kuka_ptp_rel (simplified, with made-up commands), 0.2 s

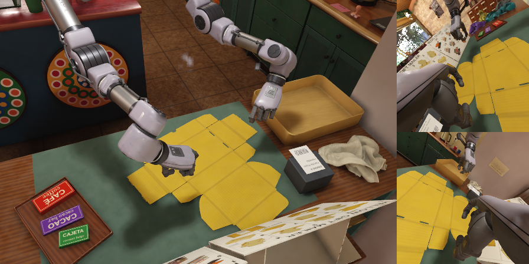R joints 49 3 46 42 -82 -73, 658 -178 154, 3 8 -100, 34 94 9, 24, tips 16 20 108, 23 73 110, 5 44 74, -11 40 66, -27 37 59. L joints 49 3 46 41 -82 -73, 658 179 153, 3 -8 -100, -34 94 -8, 23, tips 15 -20 108, 23 -73 110, 5 -43 75, -11 -40 66, -27 -38 60. Torso joints 623. Base. Camera 1069 -534 888, -49 49 -72, 67 74 5

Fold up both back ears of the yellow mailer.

R: PTP_REL {A1 0.04, A2 0.02, A3 -0.34, A4 0.03, A5 0.21, A6 -0.21}
R: GRIP(24.0)
L: PTP_REL {A1 0.02, A2 -0.02, A3 -0.34, A4 0.02, A5 0.24, A6 -0.19}
